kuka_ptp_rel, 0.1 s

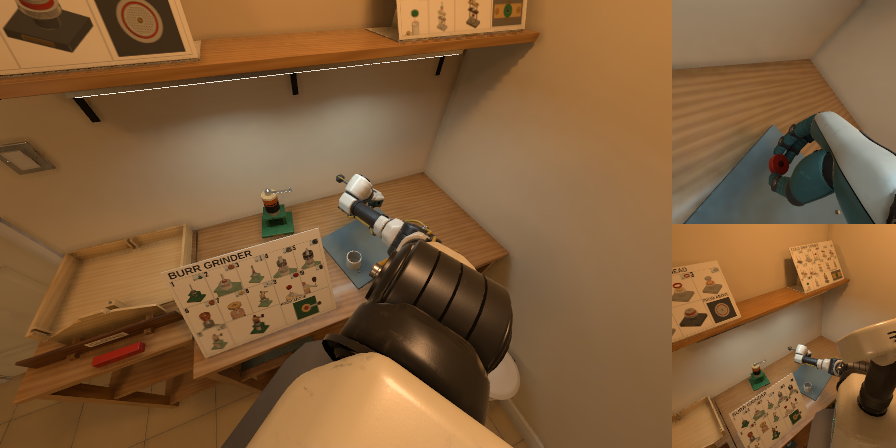R joints 6 47 61 9 -70 87, 319 -708 90, 0 -1 -100, -11 -99 1, 18, tips 15 30 124, 23 64 126, 6 62 125, -10 42 57, -22 41 51. Torso joints 442. Base. Head -55 49. Camera 36 -71 772, 38 -54 -75, -82 -58 0

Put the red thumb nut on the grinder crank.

PTP_REL {A1 -0.08, A2 0.47, A3 3.48, A4 0.58, A5 -1.58, A6 -2.04}
GRIP(3.2)
SET_thumb({thumb_x 0.0, thumb_y 0.9, thumb_z 0.0})
